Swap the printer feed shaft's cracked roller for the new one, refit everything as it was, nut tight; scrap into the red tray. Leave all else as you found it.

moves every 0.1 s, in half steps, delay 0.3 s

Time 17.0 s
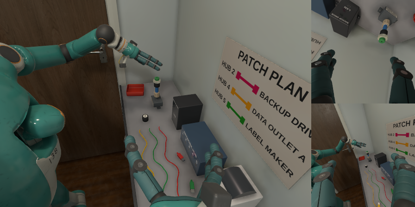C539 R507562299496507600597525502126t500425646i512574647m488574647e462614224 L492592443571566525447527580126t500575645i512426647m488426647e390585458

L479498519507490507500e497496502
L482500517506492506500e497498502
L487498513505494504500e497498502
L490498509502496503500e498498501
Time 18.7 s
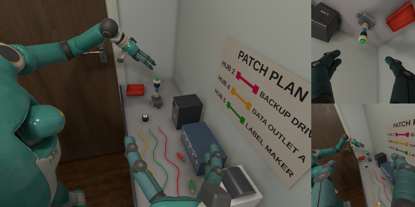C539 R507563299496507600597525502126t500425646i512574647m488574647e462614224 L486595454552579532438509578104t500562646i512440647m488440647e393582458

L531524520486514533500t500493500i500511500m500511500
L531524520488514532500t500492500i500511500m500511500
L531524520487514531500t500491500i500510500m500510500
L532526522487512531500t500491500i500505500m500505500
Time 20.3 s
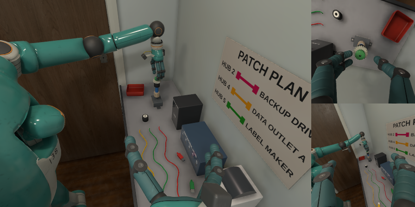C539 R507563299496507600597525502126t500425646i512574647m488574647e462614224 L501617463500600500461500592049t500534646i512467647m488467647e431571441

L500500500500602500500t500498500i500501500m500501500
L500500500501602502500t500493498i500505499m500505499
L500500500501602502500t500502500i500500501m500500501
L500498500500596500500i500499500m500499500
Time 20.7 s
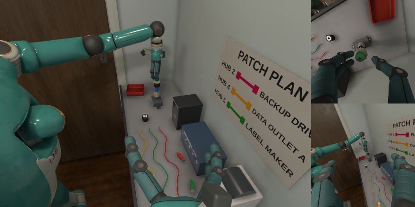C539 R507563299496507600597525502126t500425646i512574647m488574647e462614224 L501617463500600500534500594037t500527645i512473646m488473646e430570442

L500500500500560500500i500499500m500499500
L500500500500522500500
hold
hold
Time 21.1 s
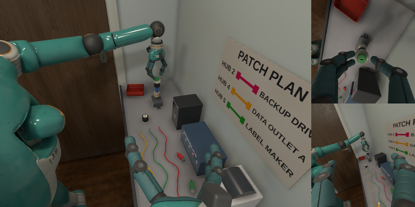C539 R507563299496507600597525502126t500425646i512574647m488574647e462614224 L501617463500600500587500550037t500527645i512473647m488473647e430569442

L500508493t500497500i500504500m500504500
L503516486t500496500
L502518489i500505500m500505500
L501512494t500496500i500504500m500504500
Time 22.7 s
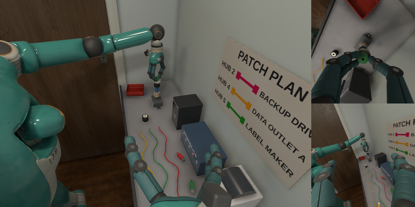C539 R507563299496507600597525502126t500425646i512574647m488574647e462614224 L501620462500600500562500579017t500519645i512486646m488484646e430572442

L503498498499388498500t500472485i500521490m500525489
L503498498502388499500
L504498499502388499500
L503498501499388498500
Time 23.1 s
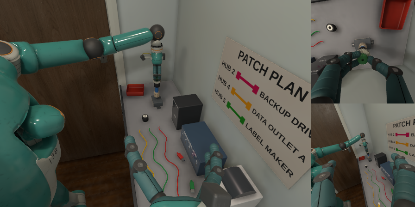C539 R507563299496507600597525502126t500425646i512574647m488574647e462614224 L501620462500600500484500599015t500517644i512487646m488485646e430573441

L503498501499390498500
L504498502502390499500
L504498502502390499500
L504498502501388497500
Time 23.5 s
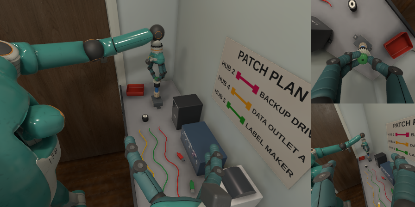C539 R507563299496507600597525502126t500425646i512574647m488574647e462614224 L501620461500600499417500555014t500517644i512487645m488485646e430575441

L502498503499388498500
L502498503499390498500
L502498503500390500500e502502496
L502498503502388499500
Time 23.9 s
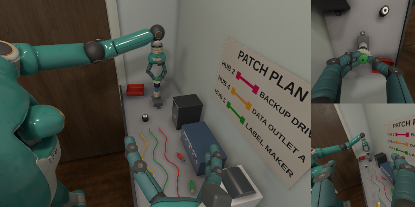C539 R507563299496507600597525502126t500425646i512574647m488574647e462614224 L501620461500600500403500477014t500518644i512487645m488485646e431577439

L501498504502388499500
L499498503499388498500
L499498503499390498500
L499498503500388500500
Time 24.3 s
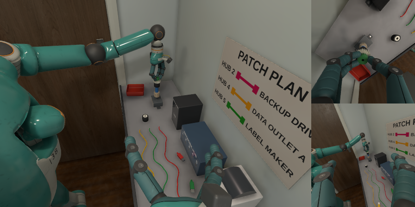C539 R507563299496507600597525502126t500425646i512574647m488574647e462614224 L501620461500600500450500413014t500518644i512487645m488485646e432578438

L499498503500388500500
L498498501500388500500
L498498501500390500500
L498498501500390500500e503504493
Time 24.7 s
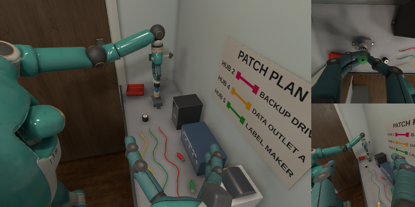C539 R507563299496507600597525502126t500425646i512574647m488574647e462614224 L502620461500600500529500404014t500518644i512487645m488485646e433580436

L498498501502390499500
L497498499501396497500
L499498498499434498500
hold
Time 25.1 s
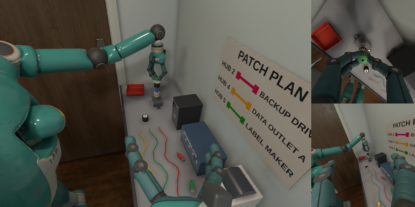C539 R507563299496507600597525502126t500425646i512574647m488574647e462614224 L501620462500600500594500465014t500518644i512487645m488485646e435582434

hold
hold
L499498498500500500500t500485494i500510496m500513495
L499498498500498500500t500501500i500501500m500501500
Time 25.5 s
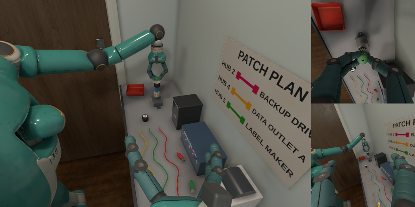C539 R507563299496507600597525502126t500425646i512574647m488574647e462614224 L501620462500600500600500494014t500518644i512487645m488485646e435582433

L499498498500500500500t500501500i500499500m500499500
L502498499500510500500t500502500i500497500m500497500
L502500499500546500500t500502500i500496500m500496500
L500498500501586502500t500505500i500492500m500493500
L500500500501606502500t500505500i500491500m500492500
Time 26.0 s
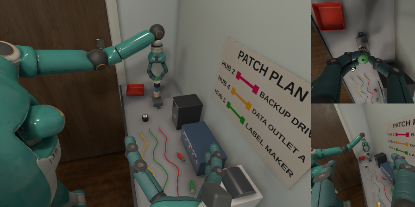C539 R507563299496507600597525502126t500425646i512574647m488574647e462614224 L501620462500600500600500494019t500521645i512485646m488484647e435582433

L500500500500608500500t500502500i500494500m500495500
L500500500500608500500t500501500m500498500
L500500500500608500500
L500500500500608500500
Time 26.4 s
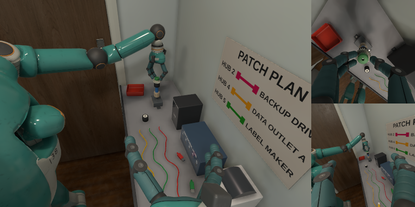C539 R507563299496507600597525502126t500425646i512574647m488574647e462614224 L501620461500600500571500429032t500525645i512476646m488476647e435581435

L500500500500608500500e492488513
L500498500500608500500
L498498501501610502500
L500500500501610502500
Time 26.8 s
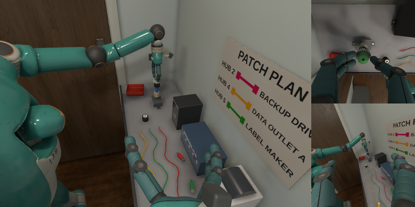C539 R507563299496507600597525502126t500425646i512574647m488574647e462614224 L501620461500600500509500400033t500525645i512476646m488475647e434580436

L500500500500608500500
L500500500500606500500
L500500500500608500500
L500500500501608502500
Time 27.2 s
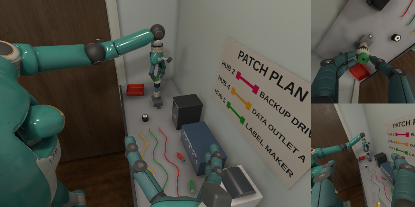C539 R507563299496507600597525502126t500425646i512574647m488574647e462614224 L501620462500600500434500425033t500525645i512476646m488475647e432578438

L500500500501608502500
L500500500500610500500
L500500500500608500500
L500500500501608502500
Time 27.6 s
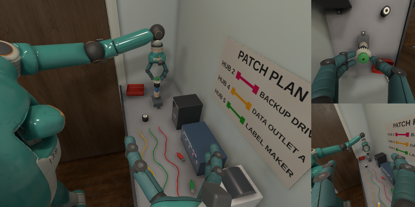C539 R507563299496507600597525502126t500425646i512574647m488574647e462614224 L501620461500600500400500495033t500525645i512476646m488475647e431576440

L500500500501608502500
L500500500501608502500
L500500500500608500500
L500498500500610500500
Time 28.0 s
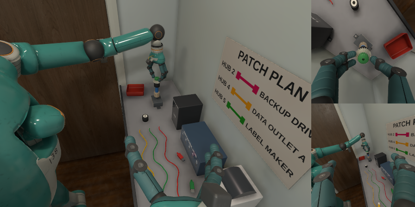C539 R507563299496507600597525502126t500425646i512574647m488574647e462614224 L501620461500600500427500569033t500525645i512476646m488475647e431575441

L500500500501610502500
L500500500501608502500
L500500500501608502500
L500500500500610500500
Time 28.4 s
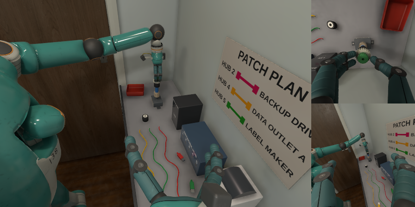C539 R507563299496507600597525502126t500425646i512574647m488574647e462614224 L501620461500600500499500600033t500525645i512476646m488475647e430573441

L500500500500602500500
L500500500500564500500
hold
L500500500500504500500
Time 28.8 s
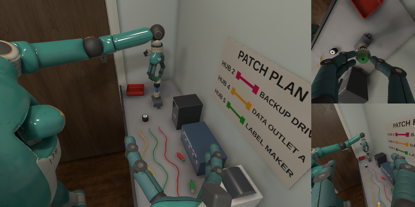C539 R507563299496507600597525502126t500425646i512574647m488574647e462614224 L501620461500600500571500570033t500525645i512476646m488475647e430572442

hold
hold
L500500500501498502500t500497500i500503500m500504500
Lt500496500i500504500m500505500
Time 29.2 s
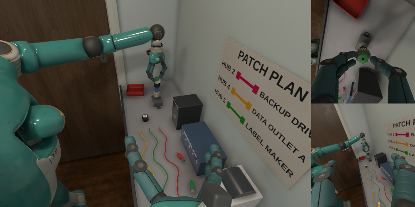C539 R507563299496507600597525502126t500425646i512574647m488574647e462614224 L501620461500600500583500556033t500525645i512476646m488475647e430572442

Lt500496500m500505500
Lt500496500i500504500m500505500
Lt500496500i500504500m500505500
Lt500496500i500504500m500505500
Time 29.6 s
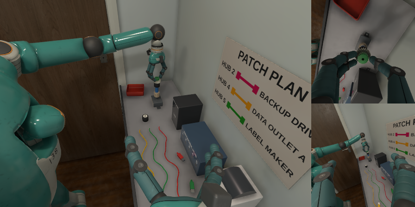C539 R507563299496507600597525502126t500425646i512574647m488574647e462614224 L501620461500600500583500556027t500523645i512478646m488479647e430571442

Lt500501500i500504500m500505500
L500500500499494498500i500504500m500501500e497494502
L500500500499456498500i500504500e498496501
L500500500500416500500t500494498i500501499m500504498
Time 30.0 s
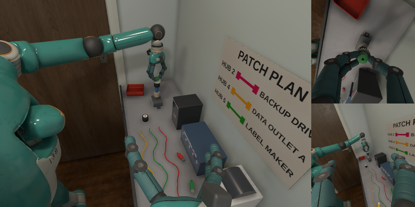C539 R507563299496507600597525502126t500425646i512574647m488574647e462614224 L501620461500600500583500556020t500520645i512483646m488483647e430571442

L500502500500396500500t500486496i500508497m500511496
L502500499499392498500t500480492i500512495m500516494
L502500499499392498500i500513495m500516494
L502498499500392500500t500481492i500513495m500517494
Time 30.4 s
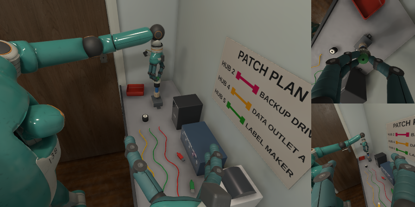C539 R507563299496507600597525502126t500425646i512574647m488574647e461614224 L501620461500600500553500585019t500520645i512485646m488484647e430571442

L502498499500390500500t500480491i500514494m500517493
L502498499499390498500
L500500500499390498500
L502498499499392498500
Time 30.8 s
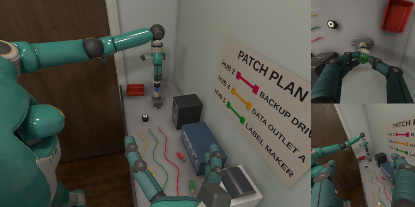C539 R507563299496507600597525502126t500425646i512574647m488574647e462614224 L501620461500600500476500597016t500519645i512486646m488485647e430573441

L502498499500392500500
L503498501500392500500e502502499
L503498501500390500500
L501498502501390497500
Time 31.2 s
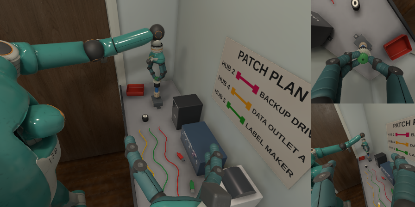C539 R507563299496507600597525502126t500425646i512574647m488574647e462614224 L501620461500600500413500550016t500519645i512486646m488485646e431575440

L501498502501392497500
L503498501499390498500
L501498502500390500500
L501498502500392500500
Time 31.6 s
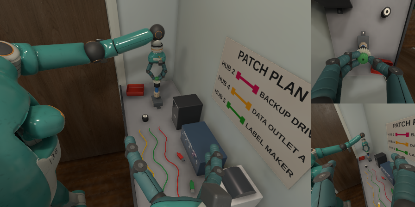C539 R507563299496507600597525502126t500425646i512574647m488574647e462614224 L501620461500600500407500463016t500519645i512486646m488486646e431577440

L501498502500392500500
L501498502501392497500
L501498502501390497500
L501498502500390500500e503502493
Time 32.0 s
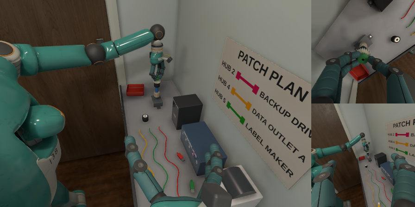C539 R507563299496507600597525502126t500425646i512574647m488574647e462614224 L501620461500600500453500412016t500519645i512486646m488485646e432578438

L501498502500392500500
L501498502500392500500
L500498500499392498500
L500498500501392497500
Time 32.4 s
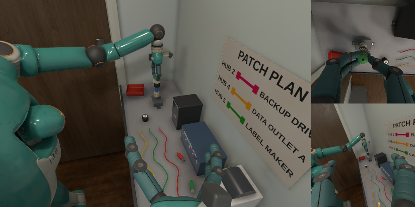C539 R507563299496507600597525502126t500425646i512574647m488574647e462614224 L501620461500600500532500405016t500519645i512486646m488485646e433580437

L500498500502392499500
L500498500500398500500
L500498500500436500500
L500498500500476500500
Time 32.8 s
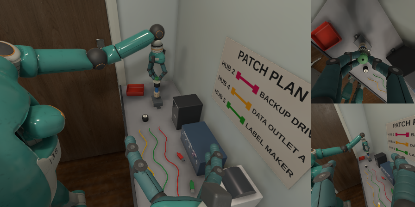C539 R507563299496507600597525502126t500425646i512574647m488574647e462614224 L501620461500600500590500457016t500519645i512486646m488485646e434582435

L500498500500496500500
hold
hold
hold
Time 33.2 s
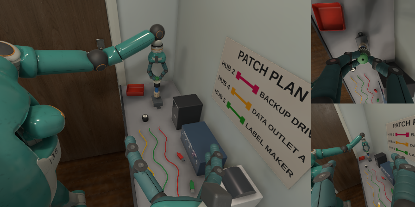C539 R507563299496507600597525502126t500425646i512574647m488574647e462614224 L501620461500600500600500494016t500519645i512486646m488485646e436583433

hold
L500496500i500513495
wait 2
L500496500500498500500t500489496i500507498m500509497
Lt500501500i500501500m500501500
Lt500502500i500499500m500499500
L500498500500508500500t500503500i500498500m500498500
L500498500500546500500t500503499i500496499m500497499
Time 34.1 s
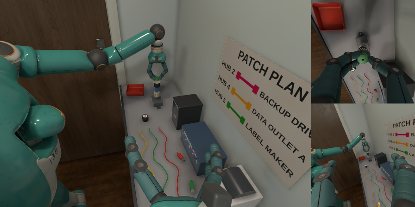C539 R507563299496507600597525502126t500425646i512574647m488574647e462614224 L501620461500600500600500495018t500519645i512485646m488484647e436582433

L500500500500586500500t500505500i500493499m500493499e492490513
L500502500500604500500t500503500i500493500m500493499
L498502501501608502500m500495500
L499502498501610502500
